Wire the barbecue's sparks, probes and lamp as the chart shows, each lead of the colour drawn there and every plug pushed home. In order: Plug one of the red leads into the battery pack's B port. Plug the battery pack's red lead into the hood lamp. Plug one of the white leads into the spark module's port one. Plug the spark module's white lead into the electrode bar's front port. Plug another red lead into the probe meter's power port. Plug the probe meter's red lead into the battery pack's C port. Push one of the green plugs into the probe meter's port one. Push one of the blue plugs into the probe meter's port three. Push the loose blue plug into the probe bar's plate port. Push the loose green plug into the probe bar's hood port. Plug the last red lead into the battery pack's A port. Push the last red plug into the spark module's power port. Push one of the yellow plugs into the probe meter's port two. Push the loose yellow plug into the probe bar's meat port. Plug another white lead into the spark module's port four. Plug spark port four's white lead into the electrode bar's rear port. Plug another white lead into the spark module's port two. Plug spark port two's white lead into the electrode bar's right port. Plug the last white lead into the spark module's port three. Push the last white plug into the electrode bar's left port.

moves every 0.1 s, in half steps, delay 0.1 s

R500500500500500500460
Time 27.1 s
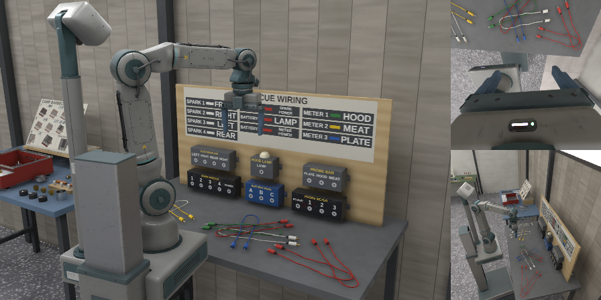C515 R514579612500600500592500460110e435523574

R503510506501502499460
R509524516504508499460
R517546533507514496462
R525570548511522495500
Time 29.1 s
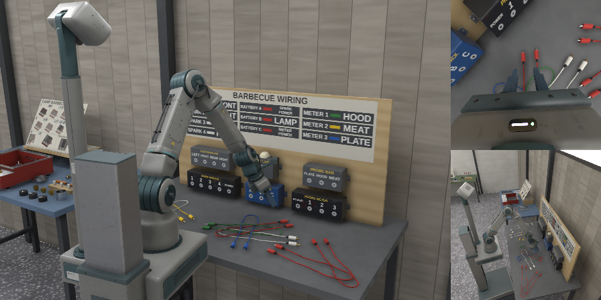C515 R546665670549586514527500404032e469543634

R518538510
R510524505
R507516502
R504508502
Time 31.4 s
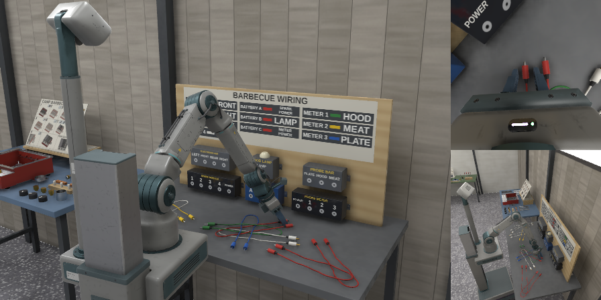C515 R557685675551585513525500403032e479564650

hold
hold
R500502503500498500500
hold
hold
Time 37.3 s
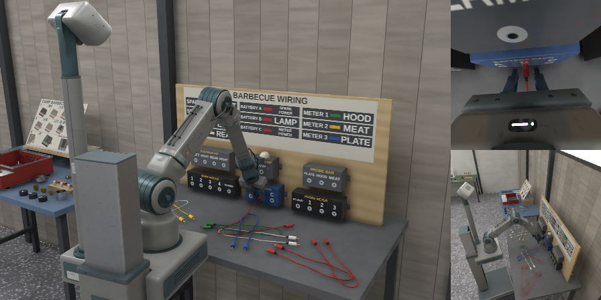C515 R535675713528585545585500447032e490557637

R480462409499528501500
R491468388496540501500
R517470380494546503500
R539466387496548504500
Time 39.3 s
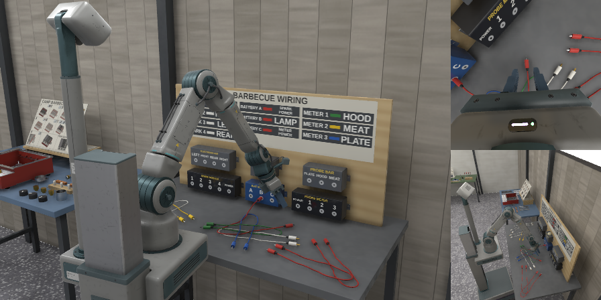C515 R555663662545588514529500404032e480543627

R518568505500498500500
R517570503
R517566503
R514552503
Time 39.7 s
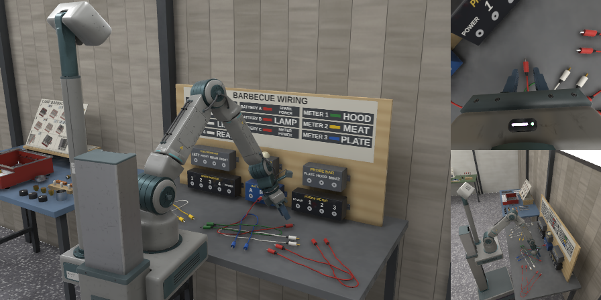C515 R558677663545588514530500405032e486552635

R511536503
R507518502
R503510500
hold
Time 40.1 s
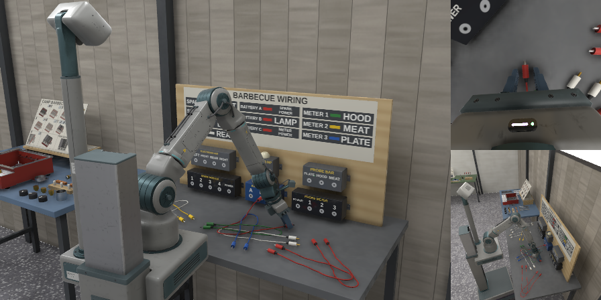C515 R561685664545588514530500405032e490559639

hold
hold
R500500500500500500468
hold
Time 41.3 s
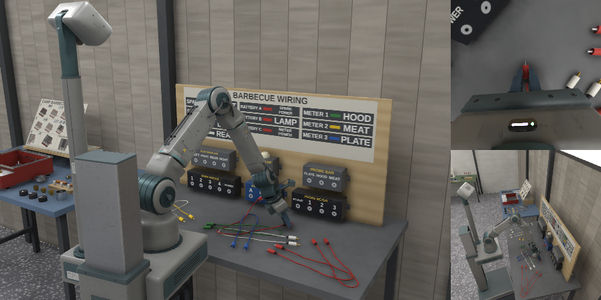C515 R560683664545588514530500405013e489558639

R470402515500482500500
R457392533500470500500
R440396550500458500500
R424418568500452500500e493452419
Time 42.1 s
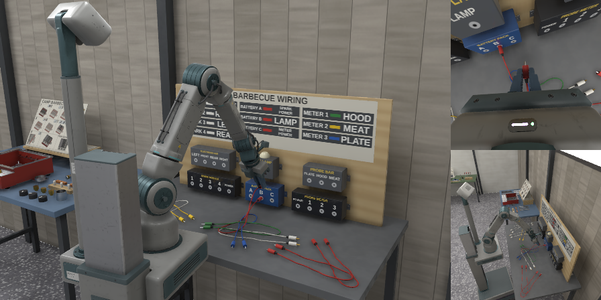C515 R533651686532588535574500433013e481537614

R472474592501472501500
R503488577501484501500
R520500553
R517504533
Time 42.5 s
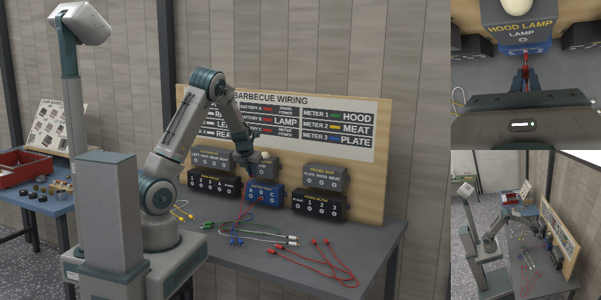C515 R529647704525589539585500447013e486540616

R512502522
R508500512
R505500506
R503502503
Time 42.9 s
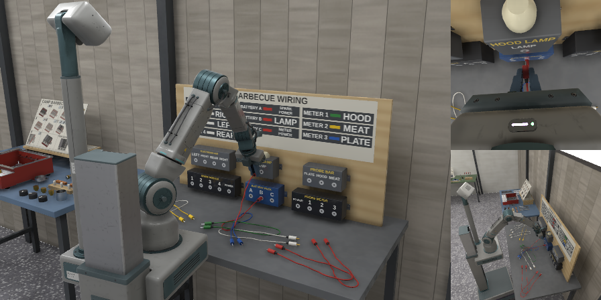C515 R531647708525588540585500447013e488543619

hold
hold
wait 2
R504500504
R507502510499502501500
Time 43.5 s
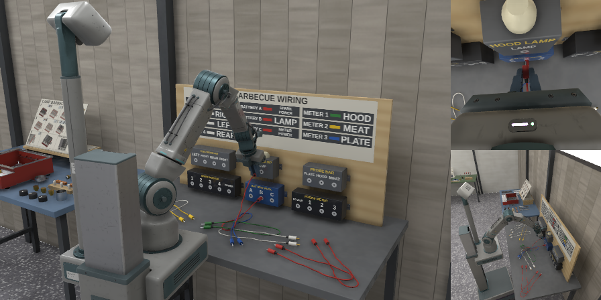C515 R532647708525588540585500447013e489543619

R511502514
R511500514
R509498516
R508500514
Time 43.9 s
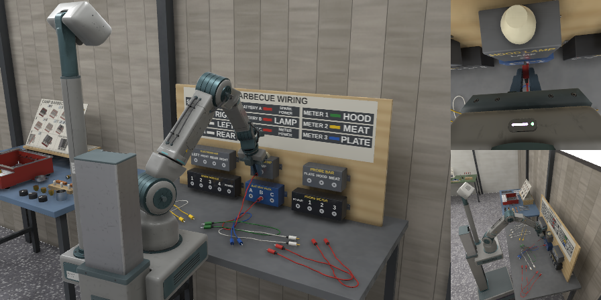C515 R534648711525589539584500446013e490545621

R509500516
R511500514
R512500519
R514500520
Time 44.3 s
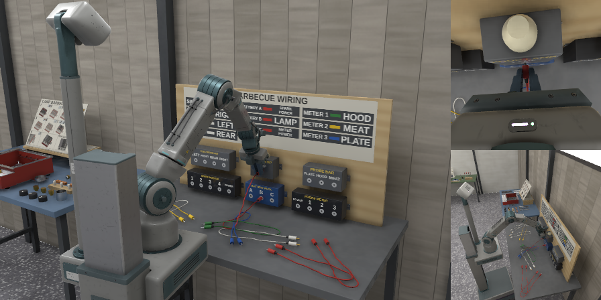C515 R535648713524589538584500446013e492547623

R514500520
R509500513
R504500507
R501500501
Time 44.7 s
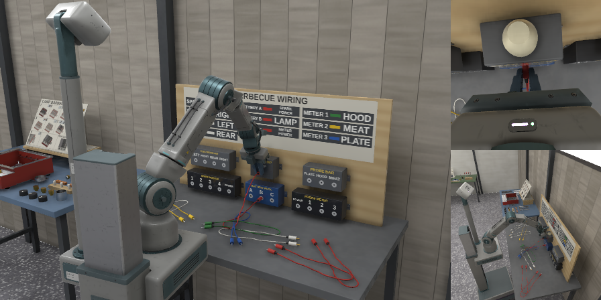C515 R535648714524589538584500446013e493548623

hold
hold
R501500501501500499519
hold
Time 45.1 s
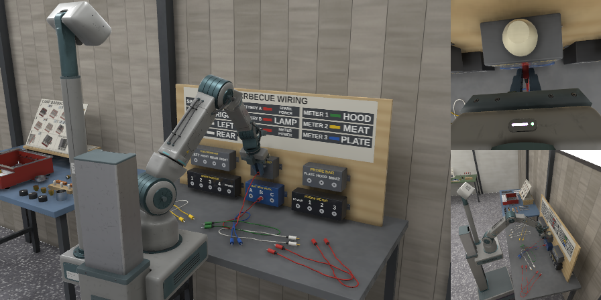C515 R535648714525589539584500446013e492548623

hold
hold
R499496499
R495482489
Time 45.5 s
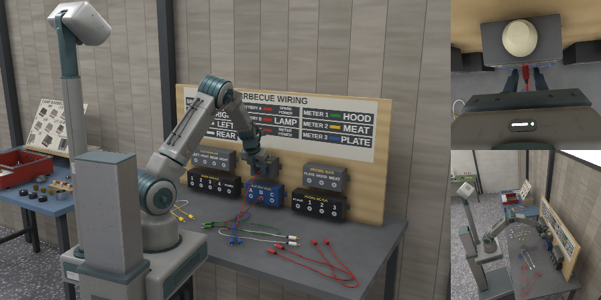C515 R536648714525589539584500446032e492548623

R491468476500504500500
R497472448500520500500
R508492418500538500500
R519518397501554499500e441466492
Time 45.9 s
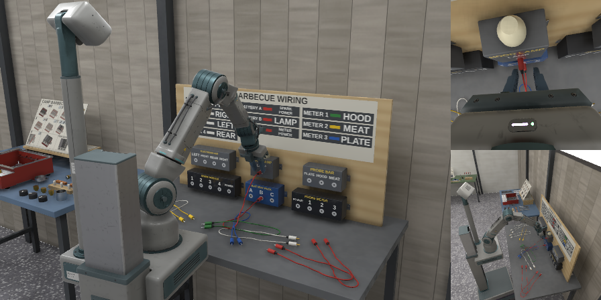C515 R535643706529588537578500438032e488543619

R526536385501566499500
R531546381500570497500
R531548381500570497500
R531546381499570496500
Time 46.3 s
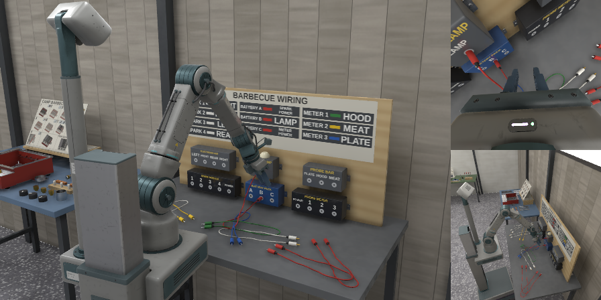C515 R541650682544587521542501409032e475537621

R531546378499570496500
R531546381499570496500
R531548384497568494500
R530550398496558496500
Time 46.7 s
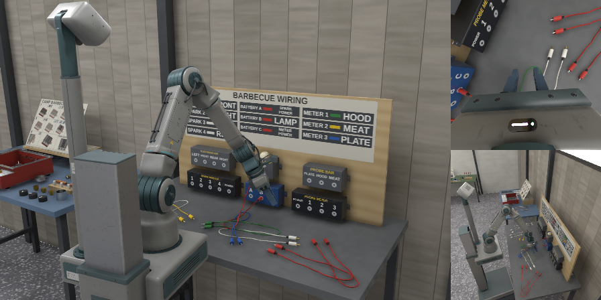C515 R547659657551586497492501400032e467541631

R528550419497546497500
R523546446499530499500
R518538469499516499500
R510528488
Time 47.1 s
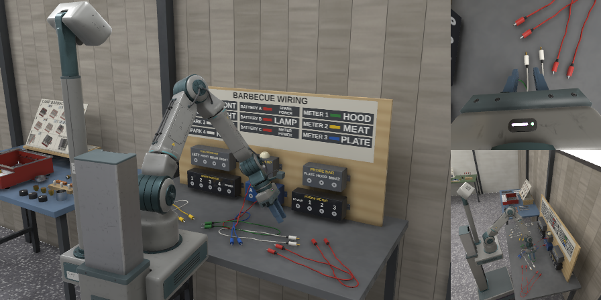C515 R552669642550585481463500407032e470549640

R506520495
R506512497
R503506497
hold
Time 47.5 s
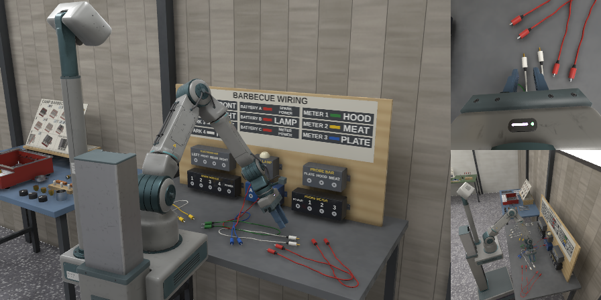C515 R554673640550584480462500407032e472553644

R500500500
hold
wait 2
R511514498
R523528495501500501500
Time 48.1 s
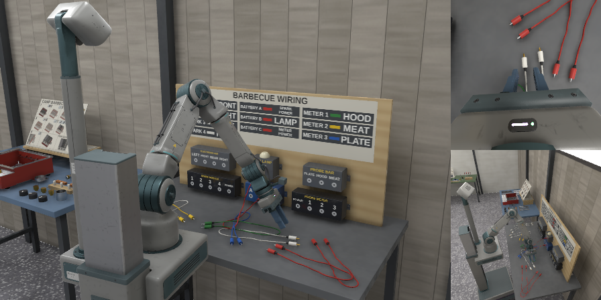C515 R554673640550584480462500407032e473553644

R531542493500498503500
R530546491
R523538492
R513526496
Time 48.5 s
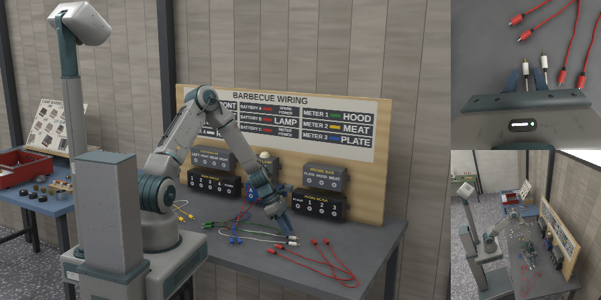C515 R560681639549585480463499407032e480560646

R506516497
R503510497
hold
hold
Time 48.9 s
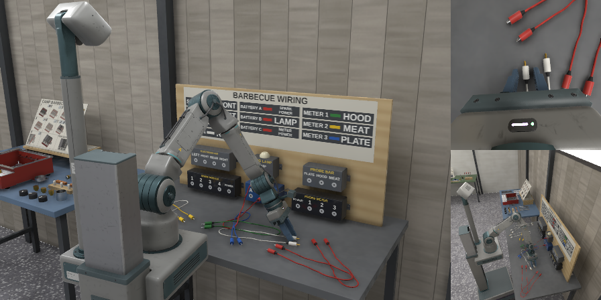C515 R561685638549585480463500407032e482564648

R501504499501500501469
hold
hold
R501504501
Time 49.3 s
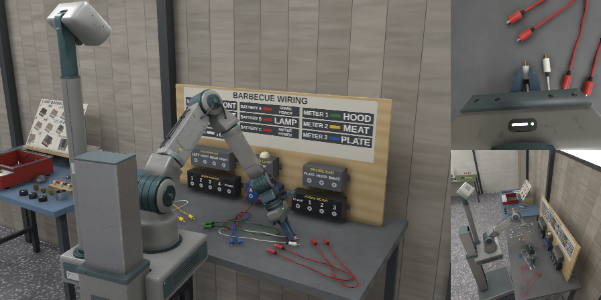C515 R561685638549585481463500407012e482563647

hold
hold
R497482503
R490458507500498500500e485460475
R476426509500494500500e467434459
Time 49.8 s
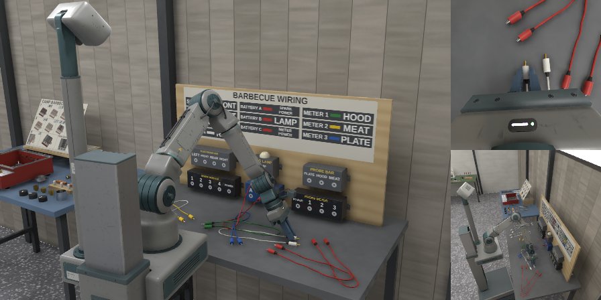C515 R561684638549585481463500407012e482562647

R463404513499490499500e449418443
R447390517499482499500e434408427
R436386519500476500500e426408413
R430384522500474500500e427412399
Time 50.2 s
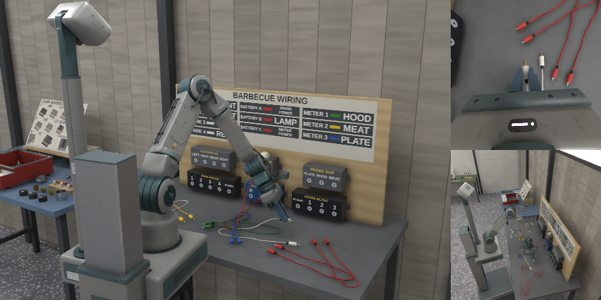C515 R554665641551585484471500404012e472546635

R429384523500472500500
R433382522500472500500
R436382519500472500500
R439378519500476500500
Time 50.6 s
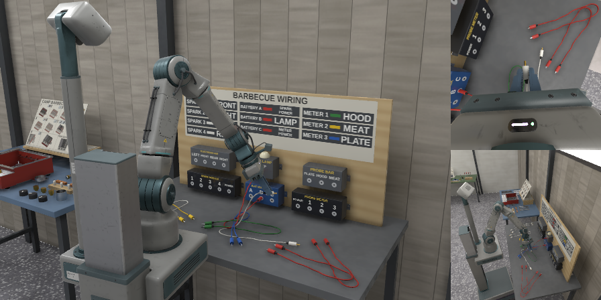C515 R539640646553585495490501400012e457529611

R446374518503480500500
R453370517508486500500
R459370514513490502500
R466366513516496502500
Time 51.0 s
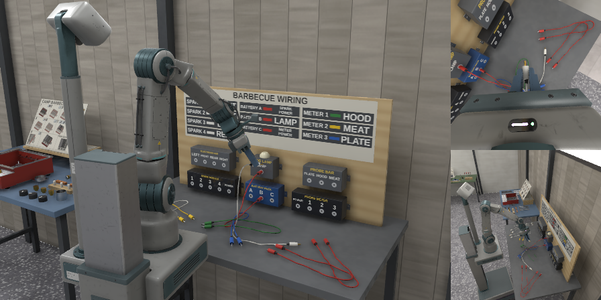C515 R527614649553585506505504400012e449522583

R471364513518502505500
R477364511521508508500
R483364508522512509500
R487362507524514511500
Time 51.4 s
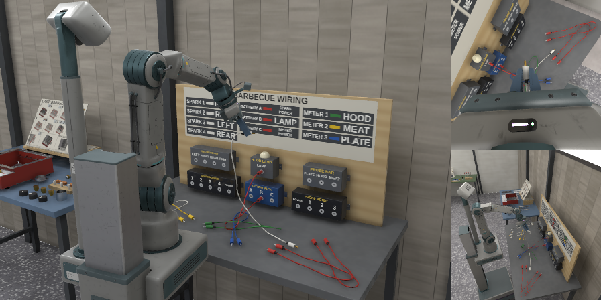C515 R520585651550585517504517402012e446523566

R491362505524516511500e505502485
R494362505525516512500
R494362505524516513500
R493364504522516515500
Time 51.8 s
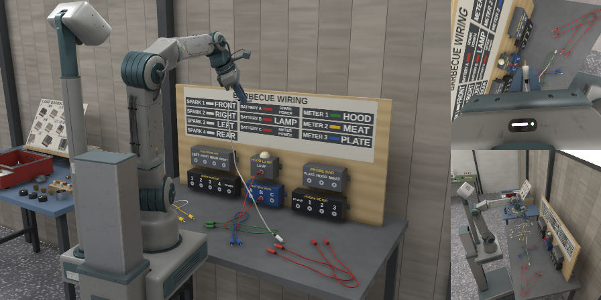C515 R518556652546585527492535407012e446524562

R491366505519514515500
R494372505517512515500
R497386506515510513500
R498414504514510512500
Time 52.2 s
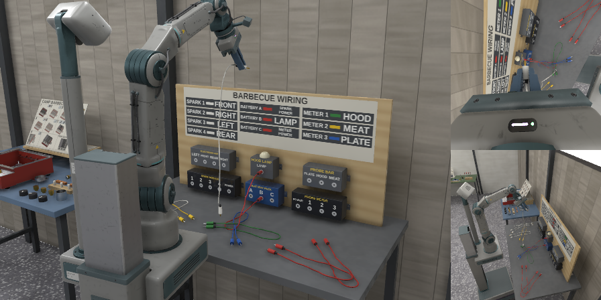C515 R516527652540585535478546414012e447522571

R500440503511510512500
R500464503508510509500
R501478504504508504500
R500488500
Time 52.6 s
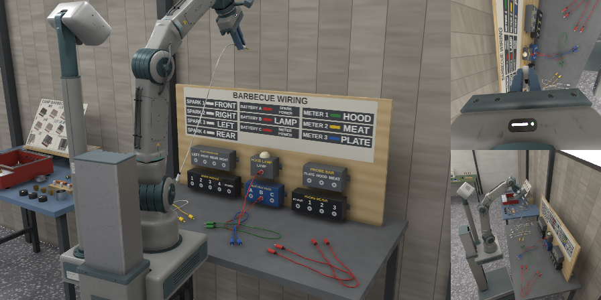C515 R515513653536585540468551420012e449522582

R500492500501500501500
hold
hold
hold
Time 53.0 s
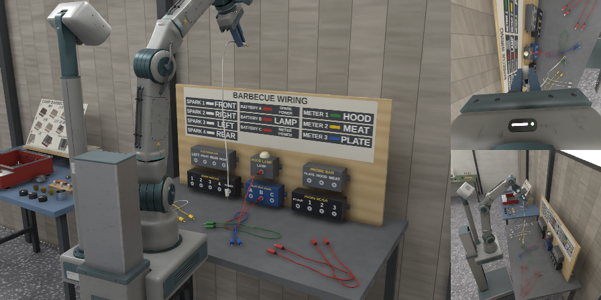C515 R515511653535585540466551421012e450522584

hold
hold
hold
hold
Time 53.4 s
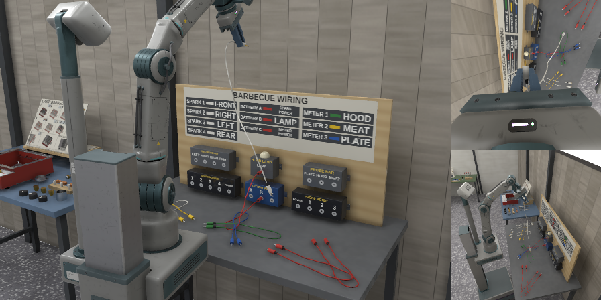C515 R515511653535585540467551421012e450522584

hold
hold
hold
hold
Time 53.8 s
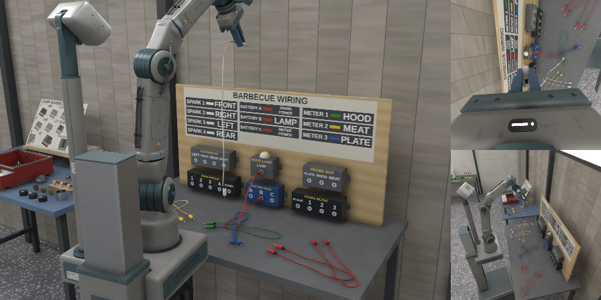C515 R515511653535585540467551421012e450522584

hold
hold
hold
hold
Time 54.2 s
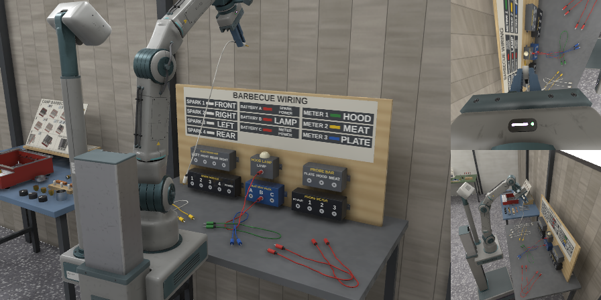C515 R515511653535585540467551421012e450522584

hold
hold
hold
hold
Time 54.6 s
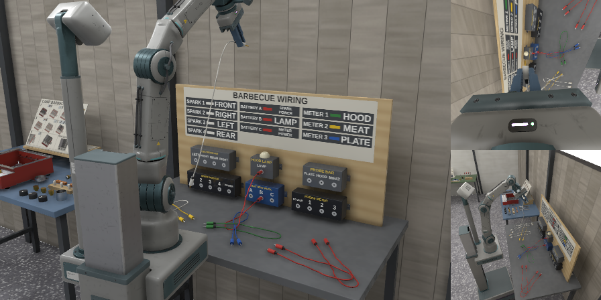C515 R515511653535585540467551421012e450522584

hold
hold
hold
hold
